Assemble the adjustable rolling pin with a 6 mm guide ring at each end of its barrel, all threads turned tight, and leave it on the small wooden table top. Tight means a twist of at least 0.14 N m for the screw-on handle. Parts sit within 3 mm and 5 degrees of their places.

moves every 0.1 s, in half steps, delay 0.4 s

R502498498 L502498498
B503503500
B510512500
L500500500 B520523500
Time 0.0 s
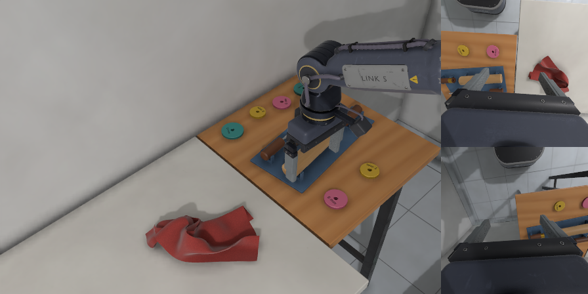C545 R627665459500600500421500439110e695572440 L534665400500600500420500440110e585575349

B529534500
B535541500
B538545499
B539545499
B537543500
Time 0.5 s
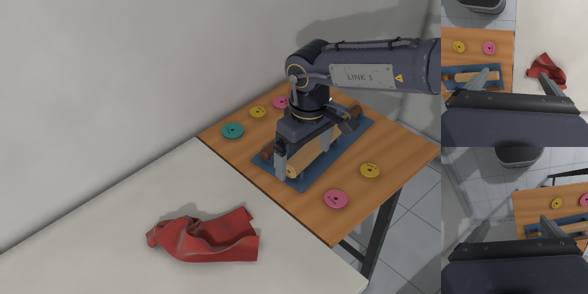C545 R620665460500600500421500439110e689572440 L527665401500600500420500440110e579575349

B531537500
R506498499 B524528500
B515518500
hold
hold
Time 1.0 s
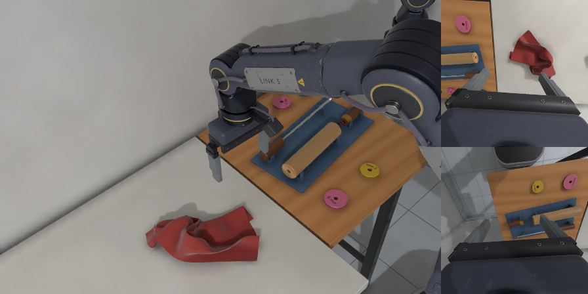C545 R589665461500600500420500439110e659572442 L496666402500600500420500440110e550575351

hold
hold
hold
hold
hold
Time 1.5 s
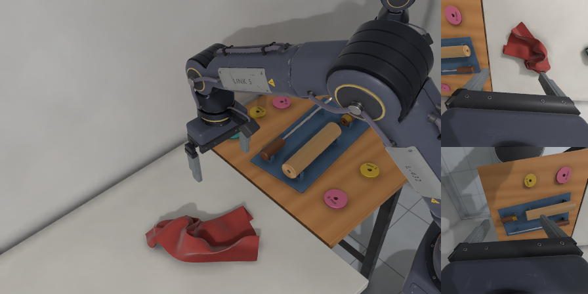C545 R582665462500600500420500439110e649571442 L489665402500600500420500440110e539575351

R495504505502498502464 L505500505502504500460
R485510515504496503500 L510506512504508501460
R469522531505492505500 L516512522506516499460
R457532542507490507500 L520518531508522500500
R444540554508486512500 L525522540512528500500
R437544561510484512500 L530524547515532499460
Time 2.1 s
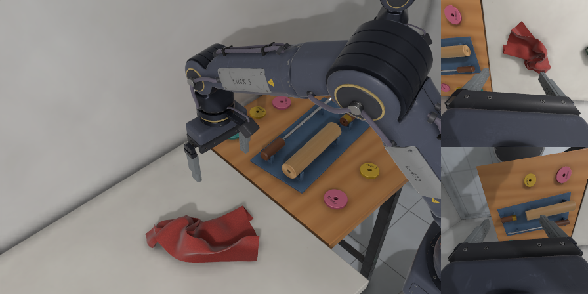C545 R581666462500600500421500439110e649572442 L489665403500600500420500440110e539575351

R432546564511484514500 L533526547515534499467
R433546562511484514500 L531526549515534499500
R432546564511482514500 L531526547515534499500
R430546564511482514500 L531526547515534499500
R430546564511484514500 L533526547515534499500
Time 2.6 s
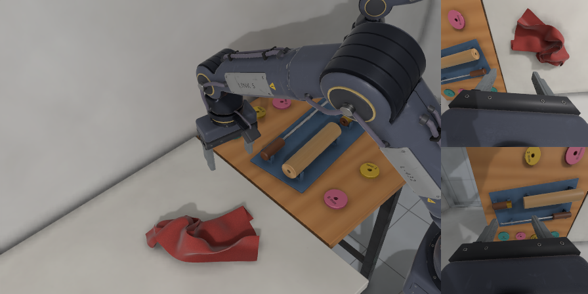C545 R568674474492600506428498431074e639580448 L494671412501600509409505459070e537577353

R428548563513484515500 L535524550516534499500
R430548564513482515500 L533526547516534499500
R433548560511482514500 L531526547515534499500
R440546555512484513500 L533526547515534499500
R450540545510488510500 L533526547514534501500
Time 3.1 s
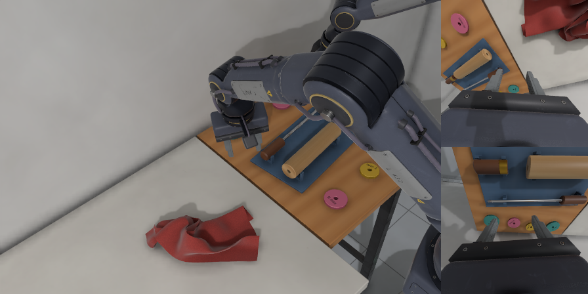C545 R550687491479597513439497421074e627595457 L502678425507598520401509490052e533581355

R465528532506492509500 L534526545514534501500
R478518520505494507500 L533526547515534499500
R490506510 L534526545516534499500
L532526543516534499500
L534528543515534499500
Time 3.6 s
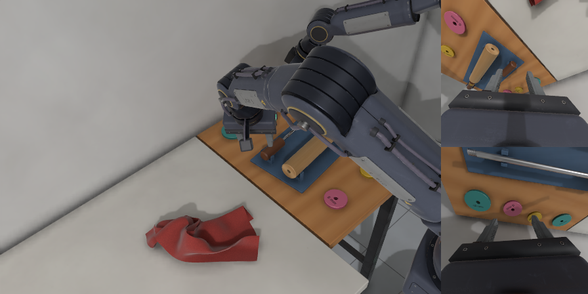C545 R534698504468593518450499413074e617615462 L509685436515595528402510519052e527588359

L532530543515534499500
L529530538513530498500
L524526531512526500500
L518516522508518500500
R502498498 L512508513506512501500
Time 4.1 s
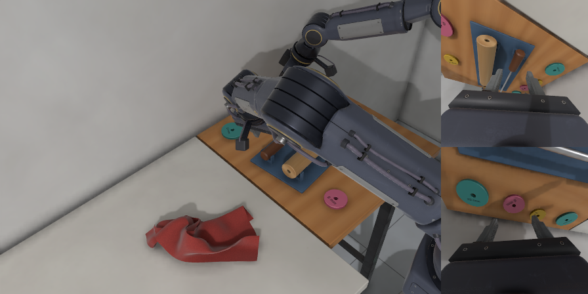C545 R530702508464591519454500411074e616620463 L518693450526590535415505552052e521599365

L507502505
hold
L502498498500500500500
L502498498
hold
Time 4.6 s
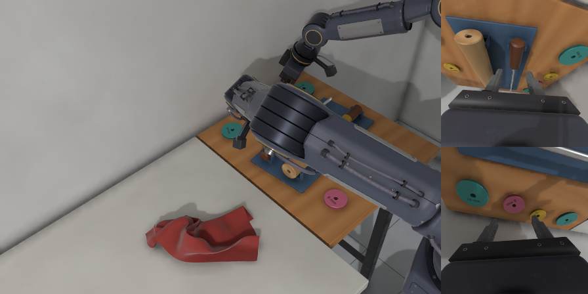C545 R530702508464591519453500411074e616620463 L522699457534587536427501568052e517608370

hold
hold
hold
R505496497 L502496498
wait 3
R502508498 L502508498
R500518498 L502518498
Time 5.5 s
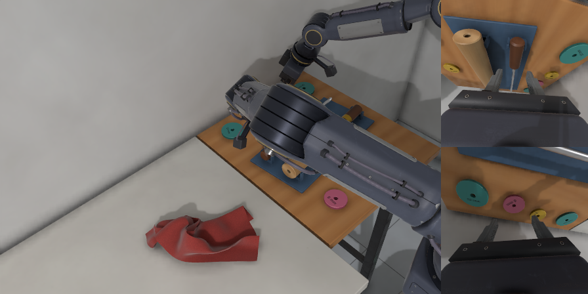C545 R530702508464591519453500411074e616620463 L523699457534587536428500569052e517608370

R500534500 L502534498
R500544500 L502544498500502498500
R502544500 L502544498
R502536498 L500534498
R500520498 L500520498
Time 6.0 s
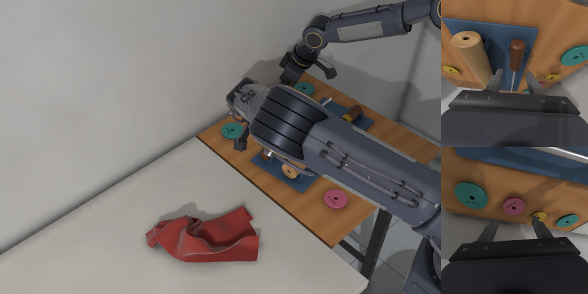C545 R530705508464591519454500411074e616621463 L523702457534587536428500569052e517609370

R502510498 L502512498
R502502498 L502504498
hold
hold
hold
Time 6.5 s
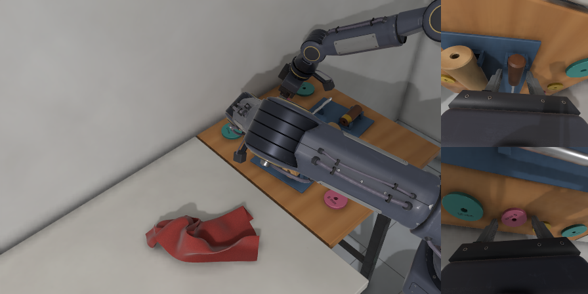C545 R529714508464591519454500411074e614627463 L523711457536586536428501570052e515616372

R502498498500500500460 L502498500500500500460
R502498498500500500460 L502498500500500500460
R502498498500500500460 L502498498500500500460
hold
R502498498500500500460
R502498498500500500490 L502498500500500500460
R502498498500500500490
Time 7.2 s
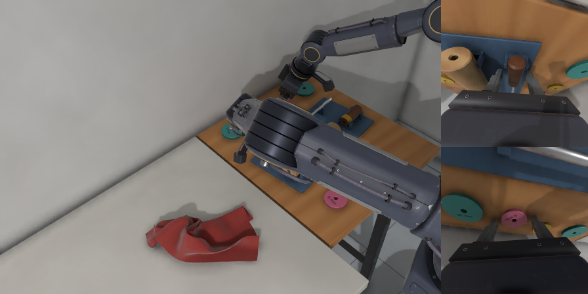C545 R529714508464591519453500411067e614627463 L523711457536586536428501570052e515617372

R502498500500500500490
R502494500 L502494498
R502488498 L502488498
R503474496500500502500 L500474498
R503460495498502502500 L500460498502500502500
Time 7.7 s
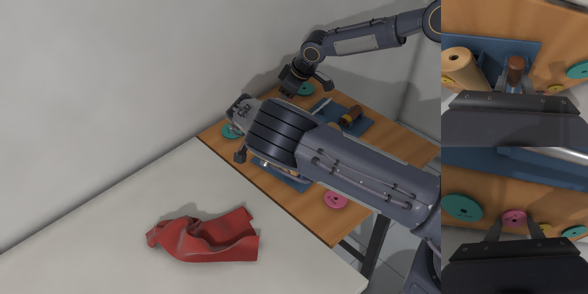C545 R529714508464591519453500411054e614627463 L523711457536586536428501570027e515617372

R504452491494504501500 L498452491503500505500
R504452478487508502500 L491448484509500508500
R507456467481512504500 L479452471516502511500
R507462456475516505500 L471458460521502516500
R508472451471520504500 L465464452524502521500
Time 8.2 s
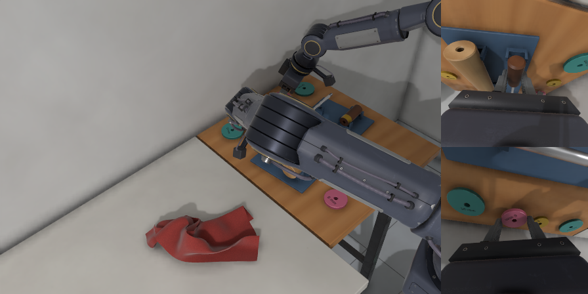C545 R529708508464591518453499412054e615624463 L523706457535587536428499570027e516613371

R508474449471522504500e520486510 L461468449528504524500
R508474449468522506500e524486511 L458468445529504526500
R509472447468520508500e524484511 L460468443529502526500
R508472449468520506500e523484509 L462466446528502524500
R508474449468522506500 L462468446528502524500
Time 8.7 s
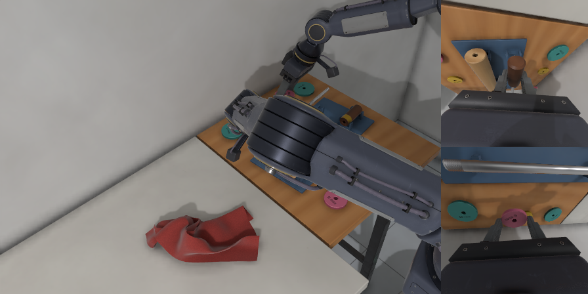C545 R531699498463593505441480421054e618616463 L516695448523584550431478569027e516603357

R506474448468522506500 L460468445530504524500
R506472448468520506500 L462468446530504524500
R506472450468520506500 L462466446528502524500
R506472450468522506500 L462466446530502524500
R506472450468522506500 L464466446530502524500
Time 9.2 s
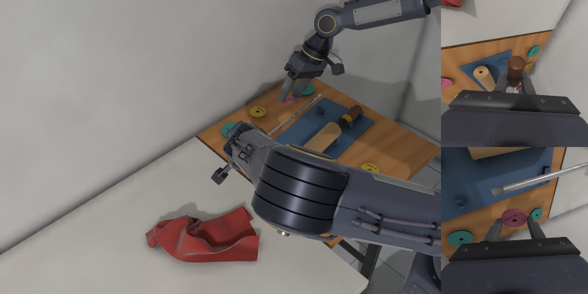C545 R532693486457590488430459441054e625611466 L506688435508573568440449562027e516601331

R508470451468520506500 L462466444530502524500
R508470451468520506500 L464464444530502524500
R508472451470522506500 L464464444530502524500
R506472448468522508500 L463464442529502526500
R506470450468522508500 L463464442529502526500
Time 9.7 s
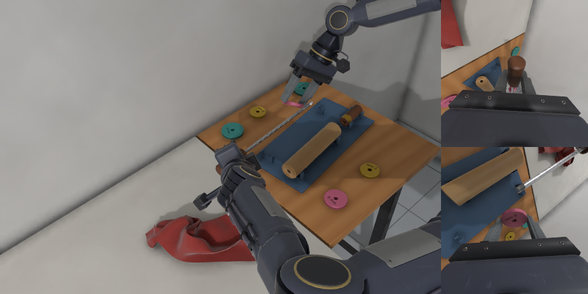C545 R533686471448581471424441473054e632606468 L495679419494551586459421545027e518615302

R505470452468520506500 L464464444530502524500
R505470454468520506500 L466464444530504524500
R505470452468520506500 L468464445528504524500e544626492
R507470453470520506500 L473468452525502519500e535610509
R508468451468522506500 L477476461519500516500e527590516
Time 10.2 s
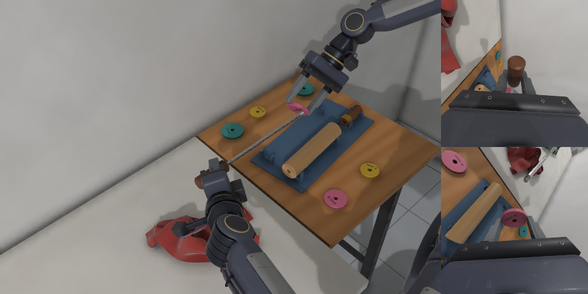C545 R534678458437568462425434506054e640603470 L485670404488526596480405523027e529645280

R505470454468522506500 L487484475514500511500e517560516
R505470454468520508500 L494488487509500506500e508534512
R505470454468520508500
R509472457470520506500
R508474461475518505500
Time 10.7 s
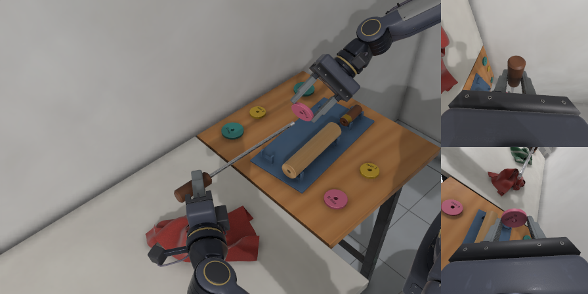C545 R535671447428555458431436535054e647603472 L477663392487504599497400504027e539673279

R506480469479514504500
R504484480485510503500
R504490491
R503496495498502502500
R502498498 L502498498
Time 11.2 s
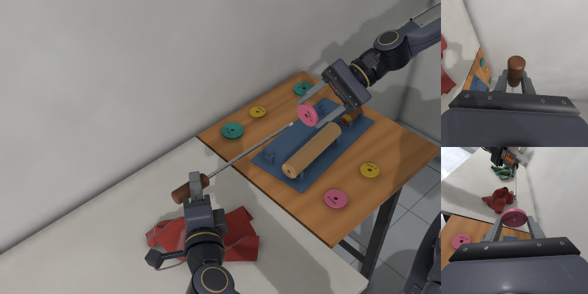C545 R536665436418539459444446563054e654609477 L476661390487500599500400500027e540678280

hold
hold
hold
hold
hold
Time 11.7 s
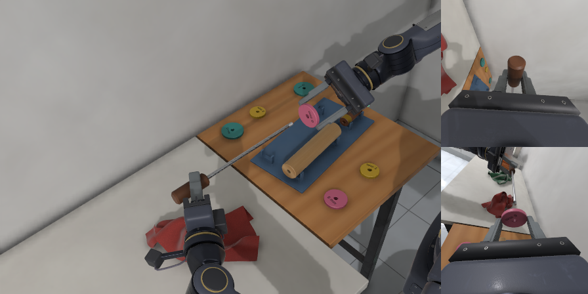C545 R536663433415535461447450569054e655613479 L476661390487500599500400500027e540678280

hold
hold
L504496501
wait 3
R497498495
R488496489
R477496481500498500500
R470494476
R468494475502498498500
R472496478
R477498481
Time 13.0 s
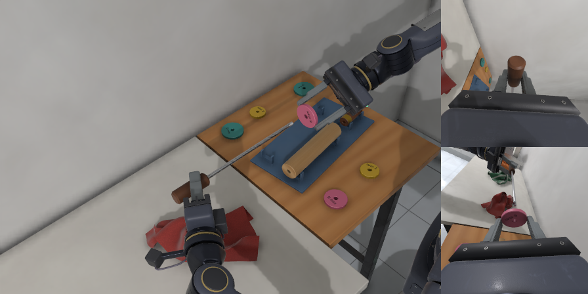C545 R535662432415535461448450569054e654613479 L476661390487500599500400500027e540678280

R483498484
R483496484
R483498484
R487500485
R494498491
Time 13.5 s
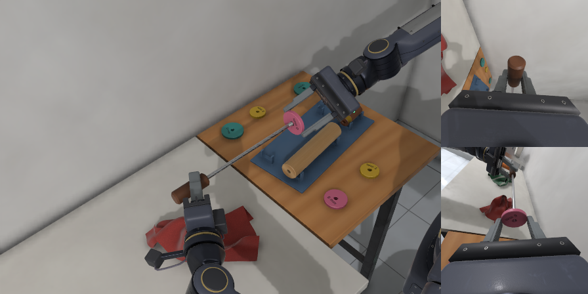C545 R527662427416537460446450568054e644611475 L476661390487500599499400500027e540678280

R499498496
hold
R502498500
hold
hold
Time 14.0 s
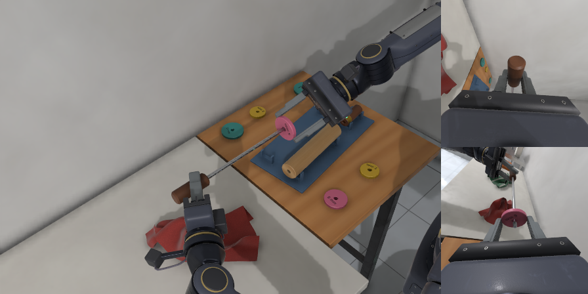C545 R523662423416537460446450568054e640611474 L476661390487500599500400500027e540678280

hold
R504498501500500500519
hold
hold
hold
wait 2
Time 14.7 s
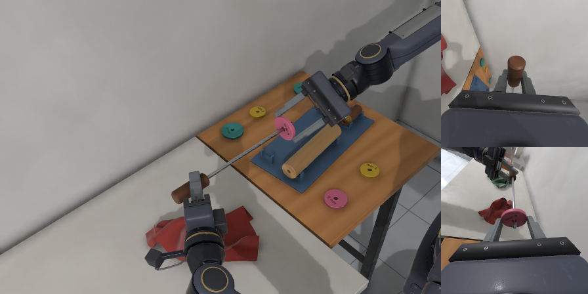C545 R522662423416537460446450568054e639611474 L476661390487500599500400500027e540678280

R508498502
R515498507
R523502517498500498500
R532510525499500496500
R537522530498500487492
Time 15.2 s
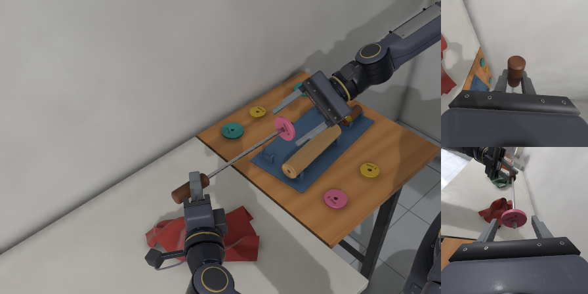C545 R522662423416537460446450568073e639611474 L476661390487500599500400500027e540678280

R535536531500500478500
R523548527500500471500
R516560522497500465500
R514566521498500461500
R514566521500500459500
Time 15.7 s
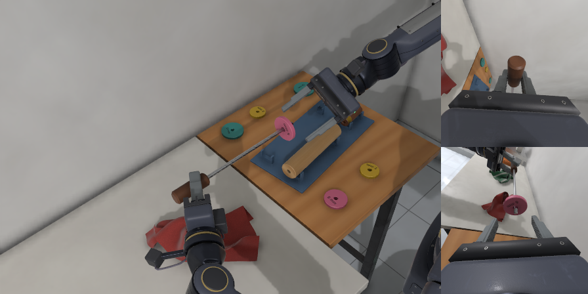C545 R529665429419542460443455568073e644608474 L476661390487500599500400500027e540678280

R514566521500502459500
R514564521498502459500e438496455
R515560519499500463500e440508464
R515554519500500467500e445514469
R512540513499500473500e456514475
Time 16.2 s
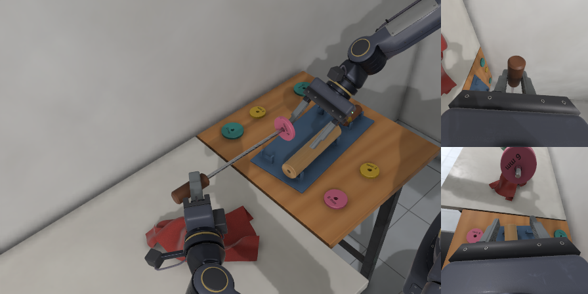C545 R533682435436565459431476569065e634596462 L476661390487500599500400500027e540678280

R509526508500500482500e471514484
R505514505500500490500
hold
hold
R502498498
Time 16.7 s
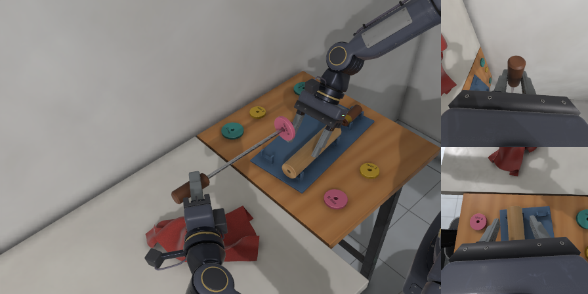C545 R535695439458581458428498569065e620597453 L476661390487500599500400500027e540677280

hold
hold
R502508498
R502518498
R502534500
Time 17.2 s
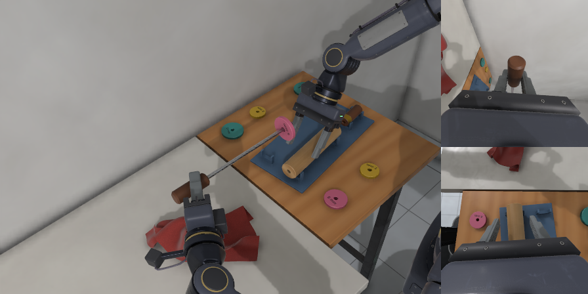C545 R535697440460582458428500569065e618598451 L476661390487500599500400500027e540677280

R502542500
R502542500
R502532500502500500500
R502520500
R502510500
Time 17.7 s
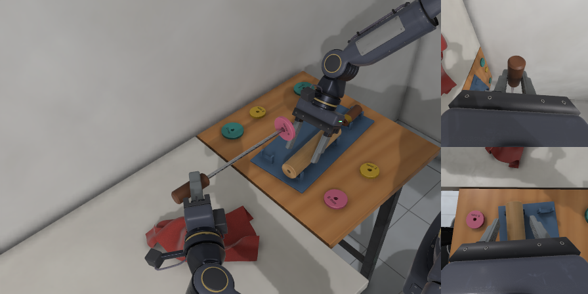C545 R535702440460582458428501569065e616601452 L476661390487500599500400500027e540677280

R502504500
hold
hold
hold
R502498498500500500460
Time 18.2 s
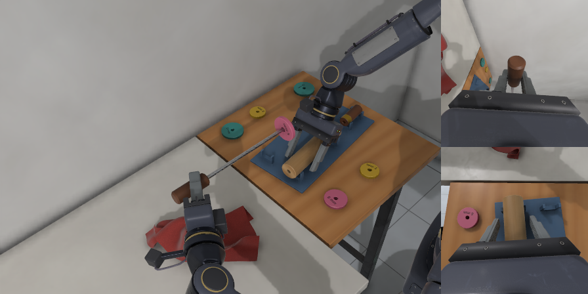C545 R535709440460582459428500569065e614606454 L476661390487500599500400500027e540677280

R502498498500500500460
R502498500500500500460
hold
R504498501500500500460
R504498499500500500460
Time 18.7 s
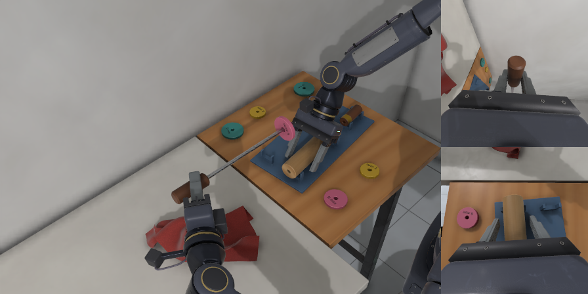C545 R535709440460582459428500569065e614606454 L476661390487500599500400500027e540678280

R502498498500500502490
R502498498500500502490
R502494498500500500490
R502488500
R502474500
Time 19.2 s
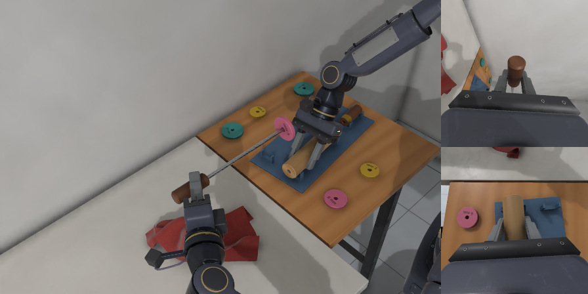C545 R535709440460582459428500569043e614606454 L476661390487500599500400500027e540678280

R502460500
R505444497500502500500
R507430495
R507418493500506500500
R510410490500508498500
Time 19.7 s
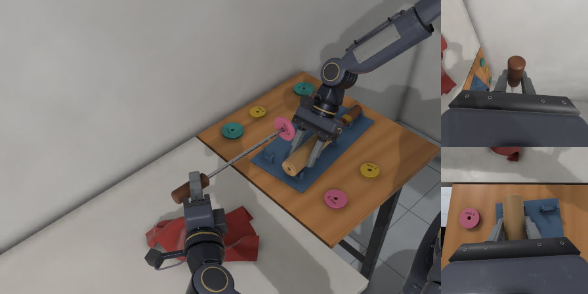C545 R535706440460582459428500569043e615605454 L476661390487500599500400500027e540678280

R513404488500510498500
R513402486500510500500
R513408488500510500500
R512418490502508498500
R510436492500506498500
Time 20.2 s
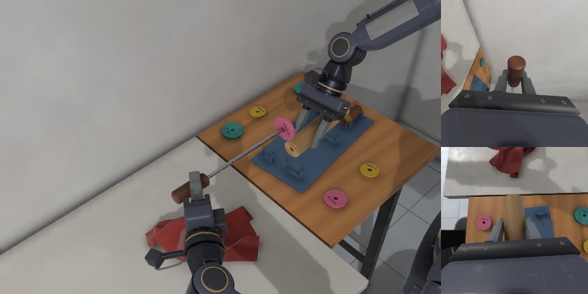C545 R536689438459582460431500572043e621592448 L476661390487500599500400500027e540678280

R507456493500506500500
R505474497
R505488497
hold
hold
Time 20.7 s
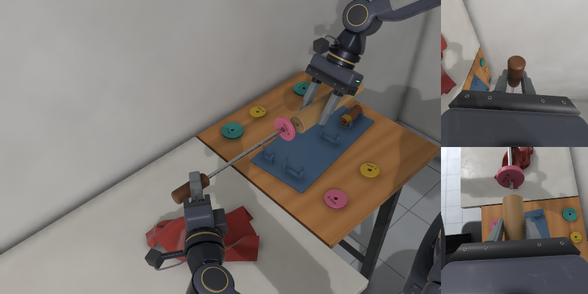C545 R539667436456583464437500578043e630578439 L476661390487500599500400500027e540678280

R502496500
hold
hold
hold
R500498498
R498498498
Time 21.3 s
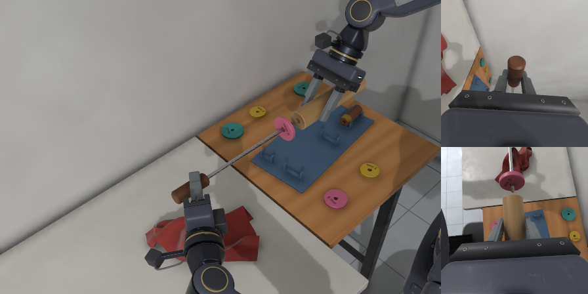C545 R539664435455582465438500579043e631577438 L476661390487500599500400500027e540677280

R493496495
R489496492502500498500
R486496487
R481496484
R472498476
R461498468
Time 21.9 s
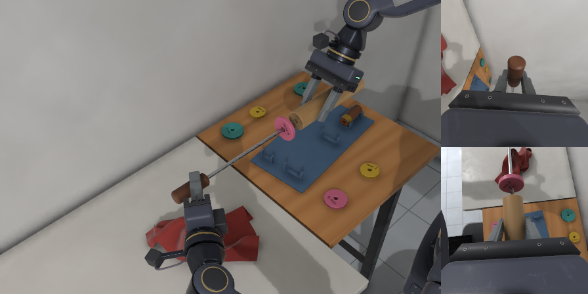C545 R538664435455582465438500579043e631577438 L476661390487500599500400500027e540677280

R446498455
R433498446
R425498438
R421498435
R421498435
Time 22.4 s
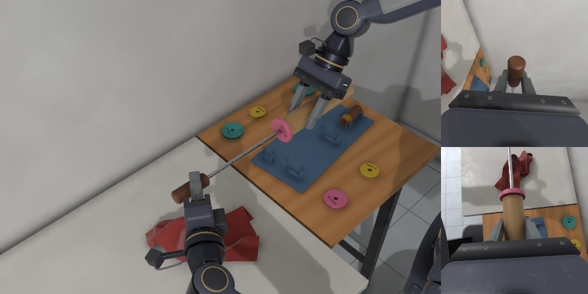C545 R531664429456583465438500579043e625579434 L476661390487500599500400500027e540677280

R421500435
R424500440
R430498443
R446498455 L504496501
R462498466
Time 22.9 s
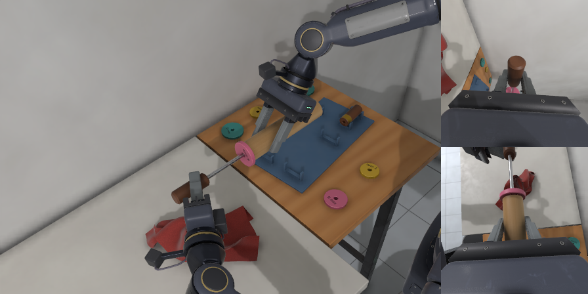C545 R511664413456583465438500579043e609587424 L476661390487500599500400500027e540677280

R479498482
R492498490
hold
R502498498
hold
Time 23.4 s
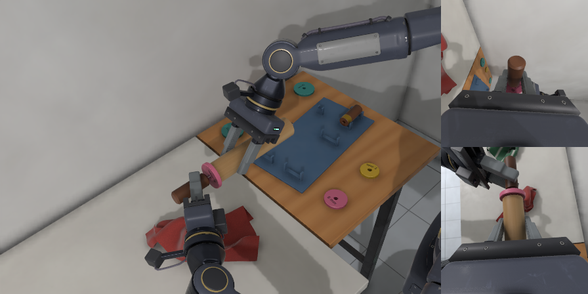C545 R493664400456583465438500579043e597600414 L476661390487500599500400500027e540677280

hold
R504498501500500500520
hold
hold
hold
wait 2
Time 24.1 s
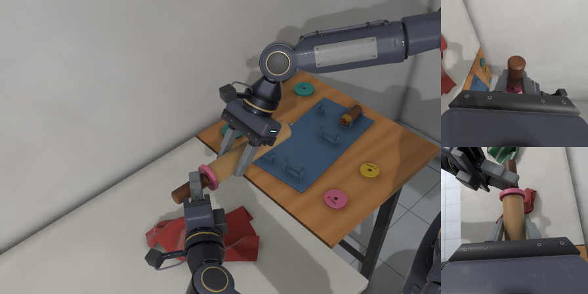C545 R492664399456583465438500579043e596602413 L476661390487500599500400500027e540677280

R504498499
R504488499
R504476499500498500500
R508462502502496500500
R514454503504494501510
R524452503506488501500
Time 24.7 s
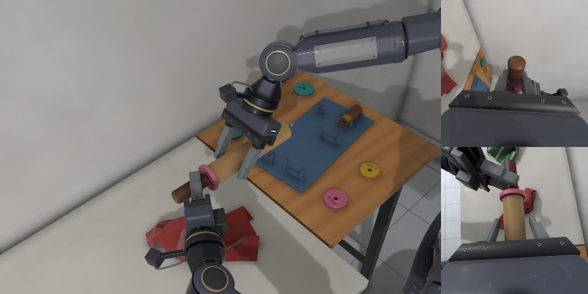C545 R492664399456583465438500579063e596602413 L476662390487500599500400500027e540677280

R538462505510480502500
R549476510515472505500
R559488512517468505500
R561494512517466505500
R561496512518464503500
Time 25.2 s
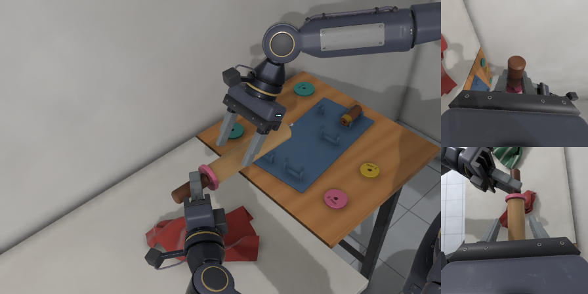C545 R495654399458584465433497574063e598599413 L476661390487500599500400500027e540677280

R563496512520464504500
R561496512519466506500
R561496512517466505500
R561496512518464503500
R560496514520464504500
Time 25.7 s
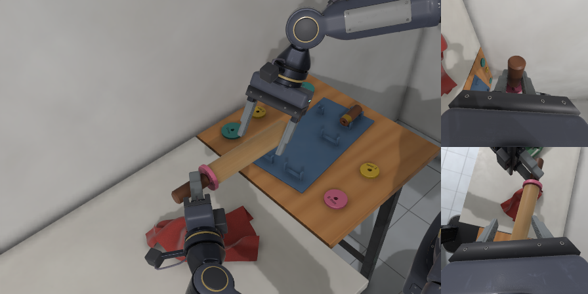C545 R508652402463587467417485553073e607587416 L476661390487500599500400500027e540677280

R562496514520464504500
R562496514520466504500
R560498514517466505500
R557500513517466505500
R553506512520466504500
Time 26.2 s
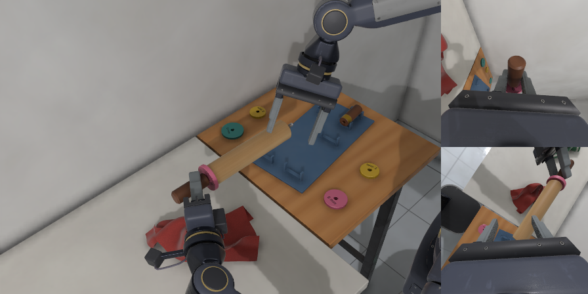C545 R524651406469591472405473517073e617578419 L476662390487500599500400500027e540677280

R545516509520464504500
R535528507518464503500
R527540507518466503500
R521548506519466506500
R518554503519466506500
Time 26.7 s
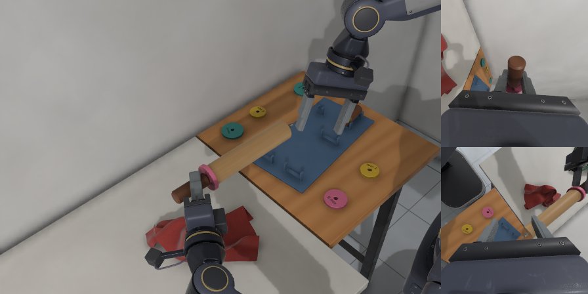C545 R537652410472593477406469486073e628572422 L476661390487500599500400500027e540677280

R516554503517466505500
R515554505517466505500
R517554505519466506500
R517554505519464506500
R516554503519464506500
